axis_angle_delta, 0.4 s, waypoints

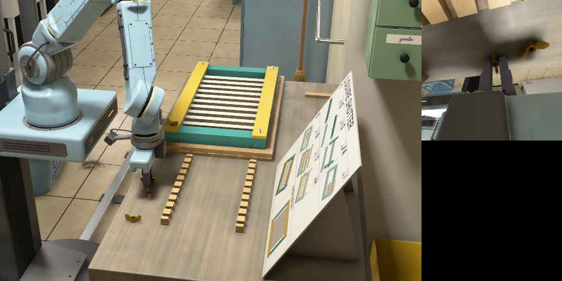R 409 -274 17, 0 0 -100, 3 -100 0, 12. Base. Camera 752 -1459 773, -14 87 -47, 99 16 0

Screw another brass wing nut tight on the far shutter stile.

position: 2.8 2.2 3.2; rotation: 1.00 0.02 -0.01 0.6; gripper: 0.0
base: 0.0 0.0 0.0
